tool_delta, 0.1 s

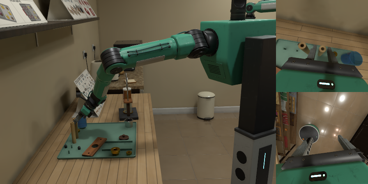R 753 206 1879, 0 100 0, 90 0 44, 110. L -382 594 1440, -71 71 0, 0 0 100, 38. Camera 1555, -1 29 96, 100 3 0

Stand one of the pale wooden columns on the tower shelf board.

R500500500500500500500 L500501501500500500477
